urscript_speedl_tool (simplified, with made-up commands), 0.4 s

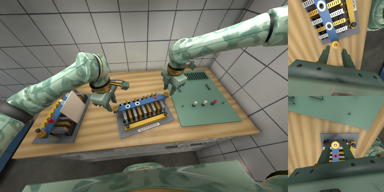R 130 383 331, 0 100 0, 52 0 -85, 37. L -149 382 239, 1 100 0, -24 1 -97, 38. Base. Camera 517, 0 79 61, 100 0 0

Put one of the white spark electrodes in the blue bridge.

right: speedl(in_tool([0.181, 0.123, -0.013, 0.00, -0.01, -0.25]), a=5)
right: rq_move(192)
left: speedl(in_tool([-0.221, 0.074, -0.140, 0.00, 0.00, 0.00]), a=5)
left: rq_move(168)
set_base([0.000, 0.000, 0.000])
